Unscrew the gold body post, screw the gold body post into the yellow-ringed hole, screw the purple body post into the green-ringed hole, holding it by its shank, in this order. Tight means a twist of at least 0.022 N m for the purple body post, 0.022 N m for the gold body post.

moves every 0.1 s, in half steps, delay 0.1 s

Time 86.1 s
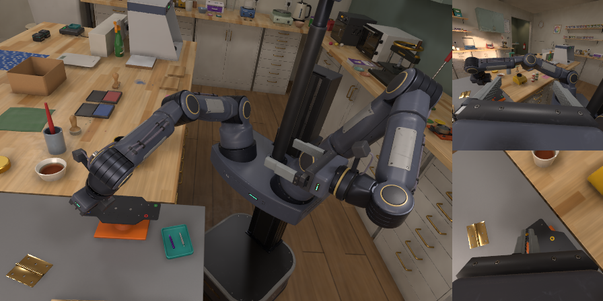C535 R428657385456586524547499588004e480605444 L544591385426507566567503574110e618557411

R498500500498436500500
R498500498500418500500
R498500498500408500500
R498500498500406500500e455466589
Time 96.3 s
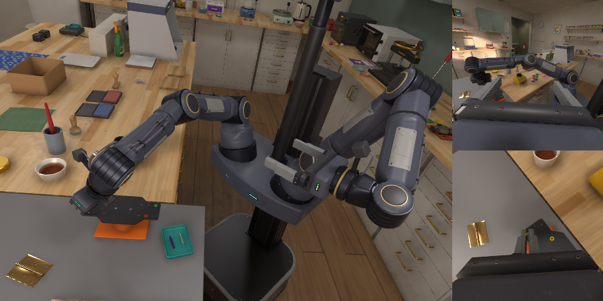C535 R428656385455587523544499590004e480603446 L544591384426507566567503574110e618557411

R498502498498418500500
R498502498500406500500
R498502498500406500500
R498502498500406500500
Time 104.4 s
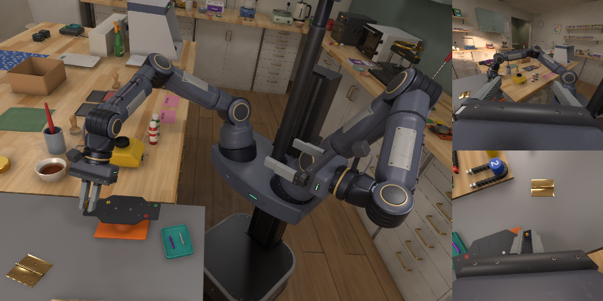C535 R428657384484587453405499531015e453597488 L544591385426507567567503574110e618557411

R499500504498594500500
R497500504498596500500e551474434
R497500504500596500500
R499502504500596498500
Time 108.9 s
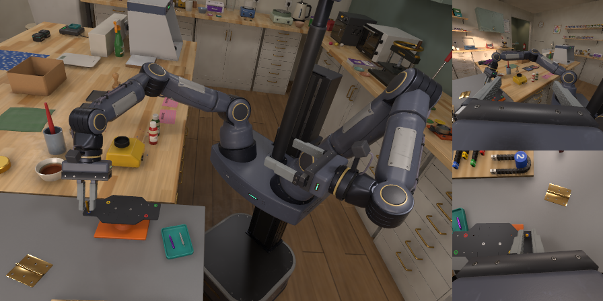C535 R428656384505587451401500488015e450604487 L544591385426507567567503574110e618557411

R497500504498596500500e546428480
R497498504498596498500
R497500504500594498500
R499500504500594500500e551474430
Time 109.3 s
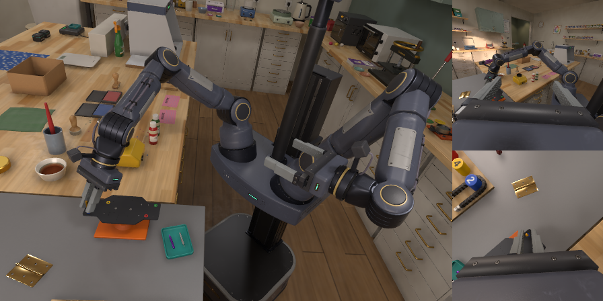C535 R428657384469587461422500563015e460589483 L543591385426507567567503574110e618557411

R499500504500596500500
R499500504500596500500
R501500504500594500500
R501502504500594500500
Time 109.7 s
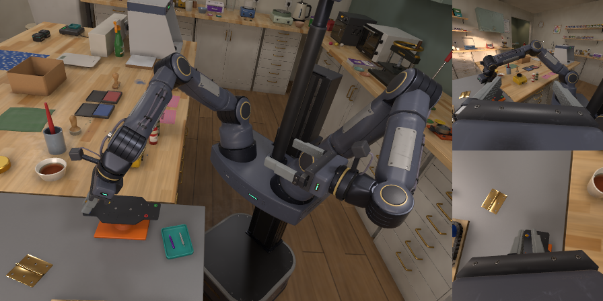C535 R427656385452587487473500596015e470587467 L544591385426507566567503574110e618557411

R503502505500590500500e535568411
R503502505500574500500
R503502505500554502485
R502502502500528502500
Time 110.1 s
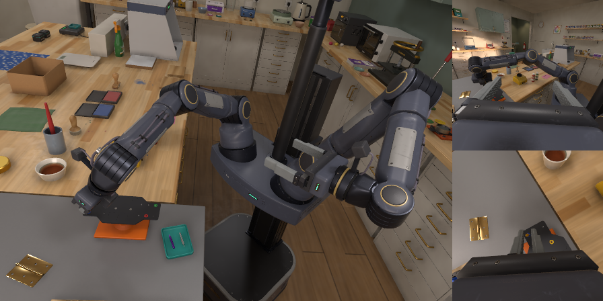C535 R427656385455587521542500591015e478599449 L544591384426507566567503574110e618557411

hold
R499500504500502500500
R500500502500500500500
hold
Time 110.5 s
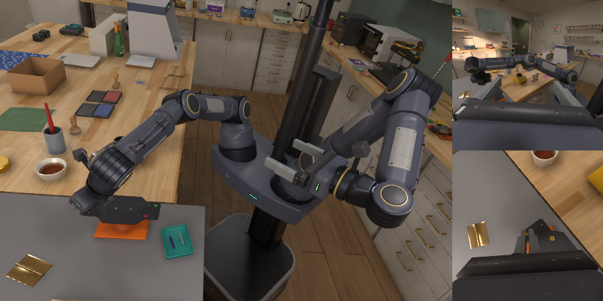C535 R428657385456587524549500587005e481604445 L544591385426507566567503574110e618557411

R500500502500496500500
R500500502500480500500
R498500502500460500500
R498500500500434500500
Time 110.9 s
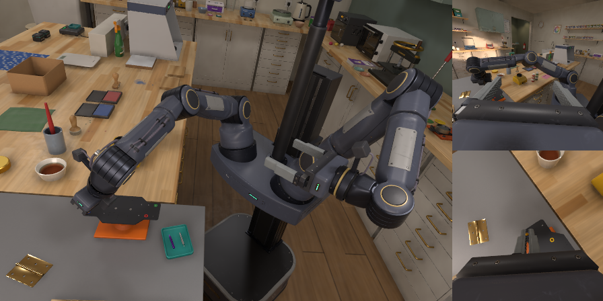C535 R428657385455587522544500590004e480602446 L544591384426507566567503574110e618557411

R498500500500416500500e462434585
R498500498500408500500
R498500498500406500500
R500500498500406500500
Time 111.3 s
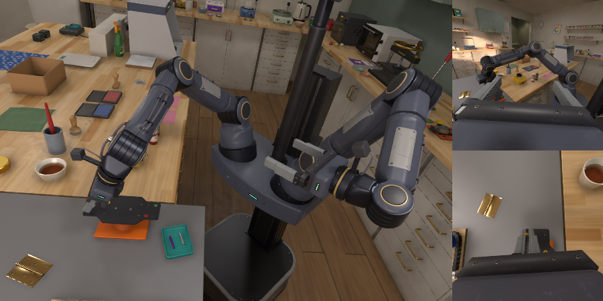C535 R428657385451587489479500598004e472588463 L544591385426507567567503574110e618557411

R500500498500404502500e448500582
R502500498500404502500
R502500498500406500500
R502500498502406502500
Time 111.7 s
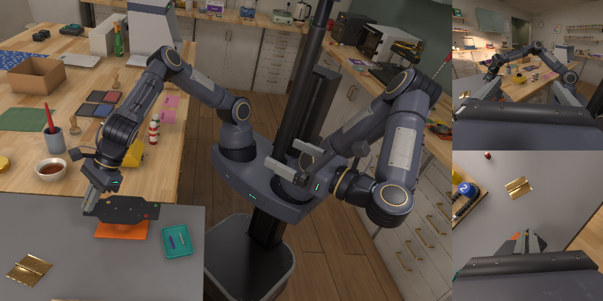C535 R428657384471587460420501560005e462587481 L544591385426507566567503574110e618557411

R502500498500408502500
R504500499500408502500e455580510
R504500499500406502500
R504500499498406502500
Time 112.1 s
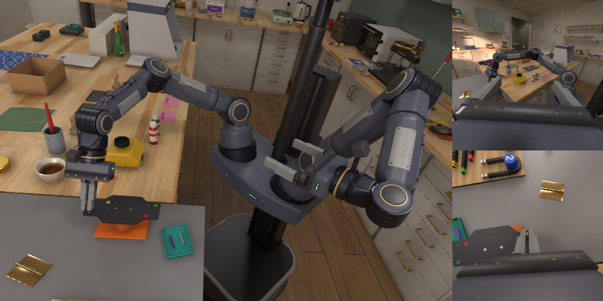C535 R429657384503587451400500494005e451601488 L543591385426507566567503574110e618557411

R504500501498408500500
R504500501498424500500
R502500500498446502510
R502500500498472502500
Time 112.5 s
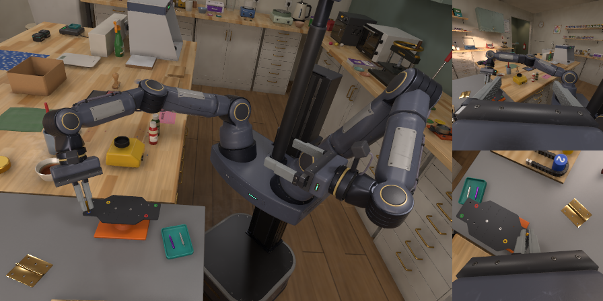C535 R429657384530587460419501441005e452614475 L543591385426507566567503574110e618557411

R502500500498492500500
hold
R502500500500500500500
hold
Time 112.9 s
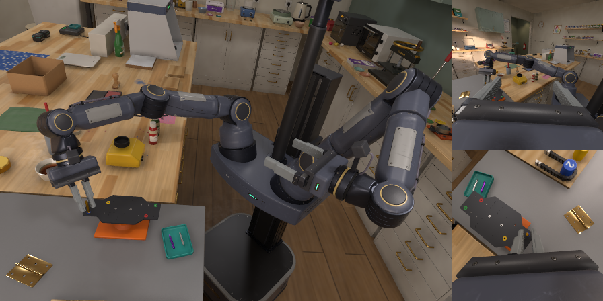C535 R429656384535586463427500431015e454616469 L544591385426507566567503574110e618557411

hold
hold
R500502502500520500500
R500500500500542500500
R498498502500564500500e475468583
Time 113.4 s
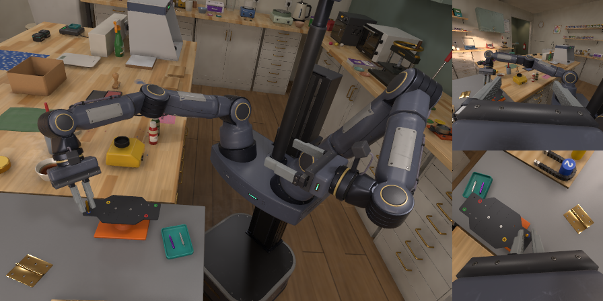C535 R429657384532587462423500436015e453615471 L544591384426507566567503574110e618557411

R498500502500582500500
R498500502500590500500
R500500502500592500500
R500500502498594500500e533424508
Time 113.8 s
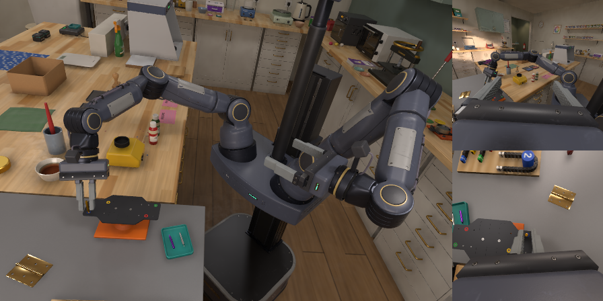C535 R428656384506587451401500487015e450604487 L544591385426507567567503574110e618557411

R500500502498594500500
R500500502500594500500
R499498504500594500500e555454443
R497498504498594500500
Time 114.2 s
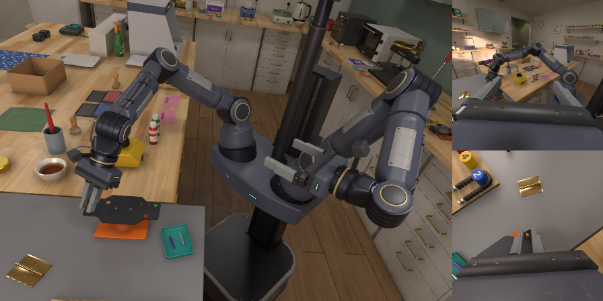C535 R428657384473587459416500554015e460589483 L544591385426507567567503574110e618557411

R497502504498596500500
R499500504500596500500
R501500504500596500500
R503502505500596500500e537550409
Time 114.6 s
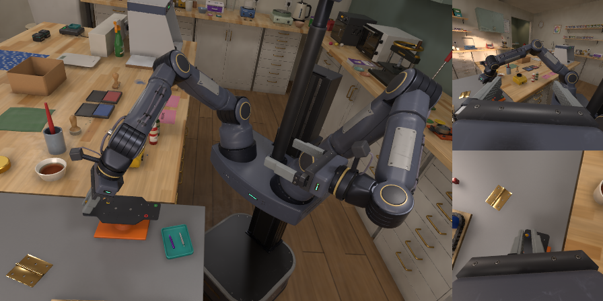C535 R427656385452587486471500596015e471586468 L544591385426507566567503574110e618557411

R501502504500592500500
R501502504500578500500
R504502503500556500485
R501502504500530500500
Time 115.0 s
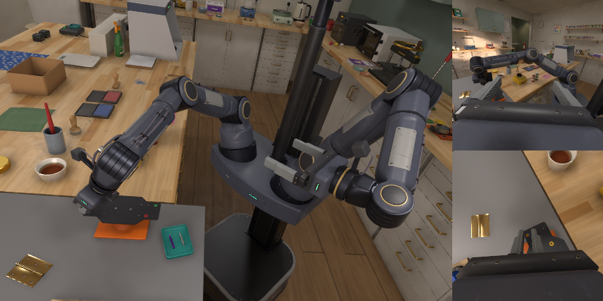C535 R427656385454587518537500593015e479599449 L544591384426507566567503574110e618557411

hold
hold
R500500502500496502500
R500500502500482500500
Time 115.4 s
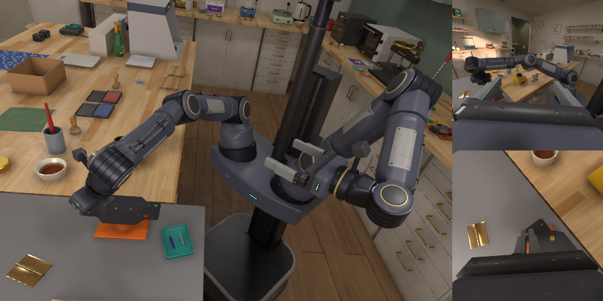C535 R428657385457587524549500587004e481605444 L544591385426507566567503574110e618557411

R498500502500462500500
R498500500500436500500
R498500500500418500500e462434583
R498500498500406500500
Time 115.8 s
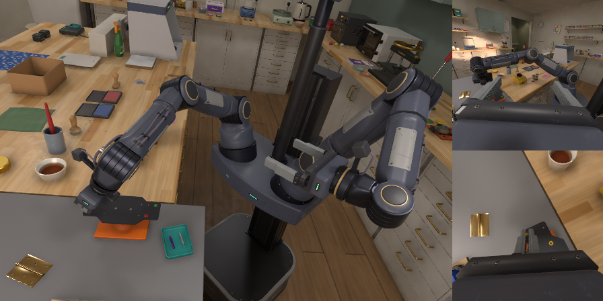C535 R428657385451587512524500597004e477595453 L544591385426507567567503574110e618557411

R500500498500406500500
R500500498500406500500
R500500498500406500500e451498580
R502500498502406502500
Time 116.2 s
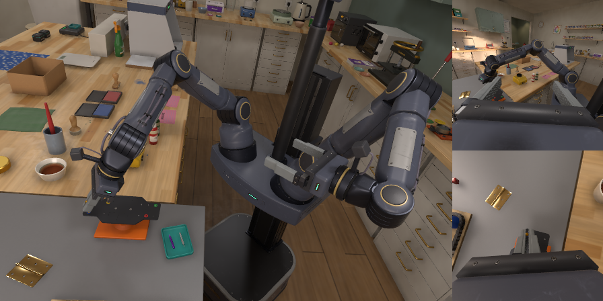C535 R428657385456587477455501589004e469585472 L544591385426507567567503574110e618557411

R502500498500406502500
R502500498500406500500e442556552
R504500499500406502500
R504500499500406502500
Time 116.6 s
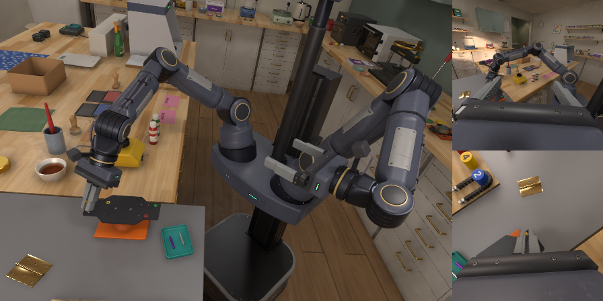C535 R428657384481587454408501539005e457592486 L544591385426507566567503574110e618557411

R504500499500404502500
R504500499498406502500
R504500501498408500500
R504500501498426502500
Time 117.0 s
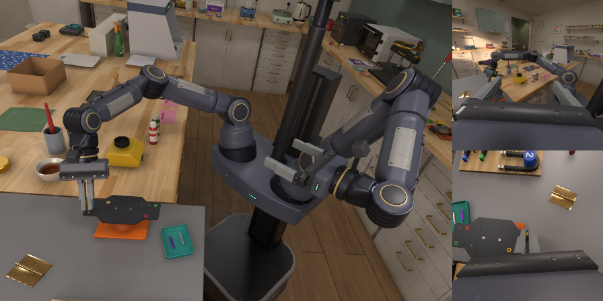C535 R429656384516587453405500468005e450608484 L543591385426507566567503574110e618557411

R504500501498444502510
R502500500500468502500
R502500500
R502502500500500500500
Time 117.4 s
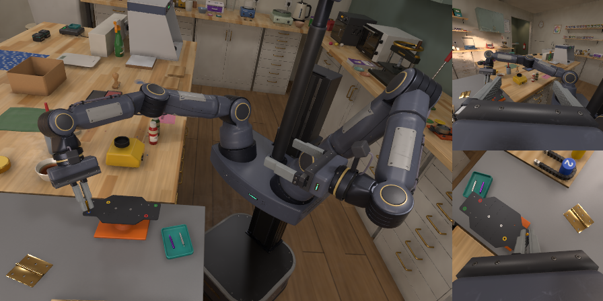C535 R429656384534587464427500432012e454615469 L543591385426507566567503574110e618557411

hold
R502500500
hold
hold
hold
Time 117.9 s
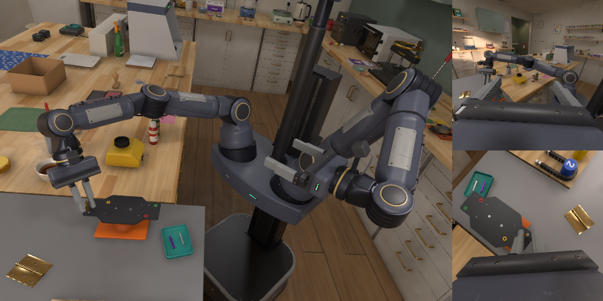C535 R429656384534587464427500431015e455615469 L544591385426507566567503574110e618557411

R500500502500520500500
R498500500500542500500e474482566
R498500502500566500500
R498500502500582500500
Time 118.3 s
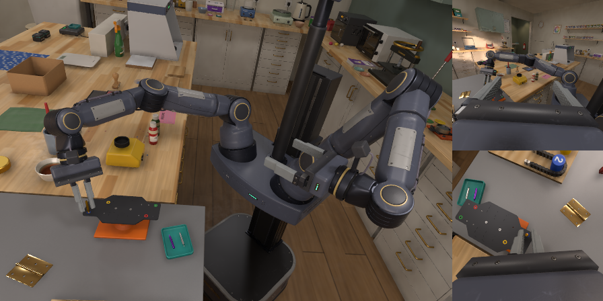C535 R429656384526587458414500448015e452613475 L543591385426507567567503574110e618557411

R499500504498590500500
R500500502498594500500e517428538
R500500502500594500500
R498500502500596500500
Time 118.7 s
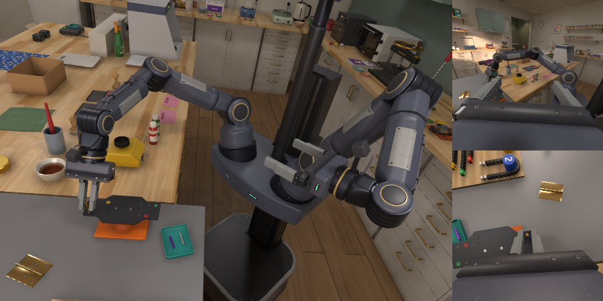C535 R428657384494587451401500513015e452600488 L544591385426507567567503574110e618557411

R497500504500596500500e555436457
R497500504498594500500
R499500504498596500500
R499500504500596500500
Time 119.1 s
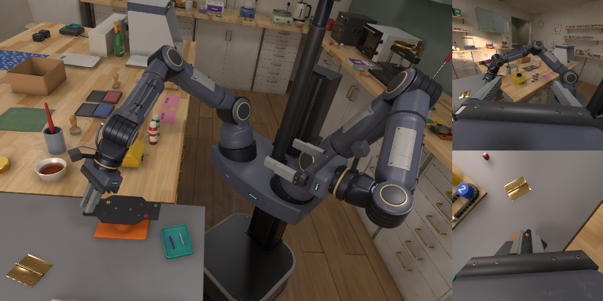C535 R428657384466587463427500568015e463586480 L544591385426507567567503574110e618557411

R499500504500596500500e544516417
R501500504500596500500
R501502506500594500500
R503502505500592500500
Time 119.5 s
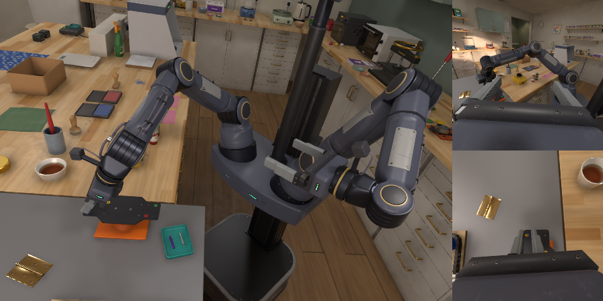C535 R427656385450587499498500600015e473588463 L544591385426507566567503574110e618557411

R504502503500576500500
R504502503500556500485
R501500504500530500500
hold
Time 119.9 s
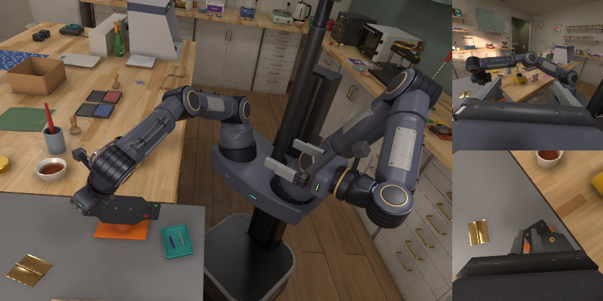C535 R428656385456587524547500588015e480602446 L544591384426507566567503574110e618557411

hold
hold
hold
R500502502500498500500
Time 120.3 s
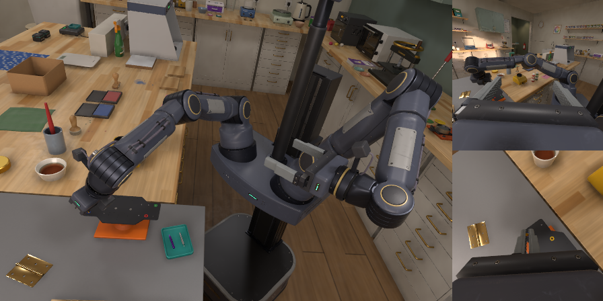C535 R428656385456587524549500587005e481604444 L544591385426507566567503574110e618557411

R500502502500482500500
R500502500500462500500
R498502500500438500500e467434567
R498502500500418500500
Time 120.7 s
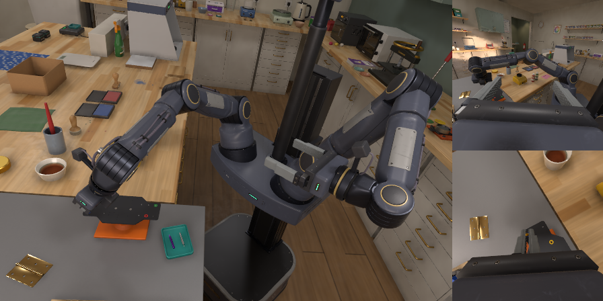C535 R428656385452586516530500595005e479598449 L544591385426507567567503574110e618557411

R500502498500408500500
R500502498500404500500
R502502498500406498500e454482585
R502502498500408498500
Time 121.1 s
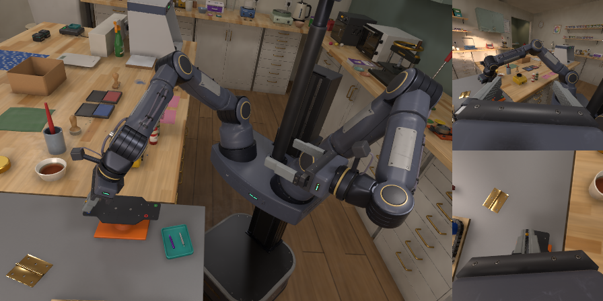C535 R428656385453586481462500593004e471585468 L544591385426507567567503574110e618557411

R502502498502406500500
R504502499502408500500
R504502499502408500500e442556550
R504502501500406500500
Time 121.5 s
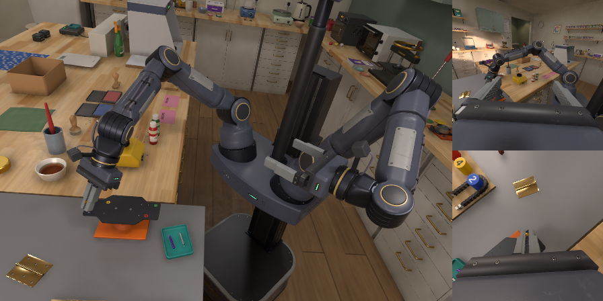C535 R428656384477587456411500546005e460588483 L544591385426507566567503574110e618557411

R504500501500408500500
R504500501500406502500
R504500501500406502500
R504502501500406502500
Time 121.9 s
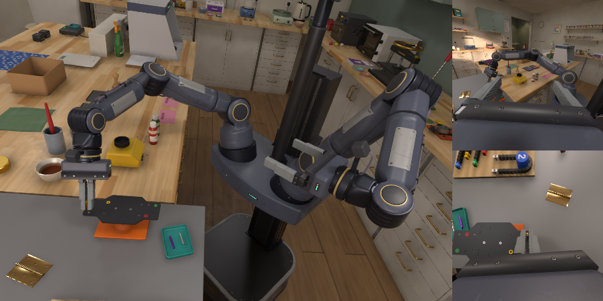C535 R429656384512587452403501477005e451604487 L544591385426507566567503574110e618557411

R504502501498424502500
R502502500498444502510
R502502500500470502500
hold
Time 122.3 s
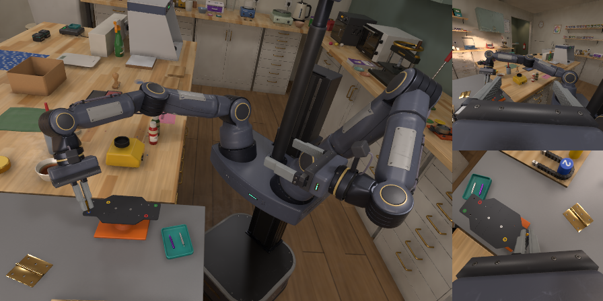C535 R429656384534586463426501433005e453615471 L543591385426507567567503574110e618557411

hold
hold
R502500502
R502500502
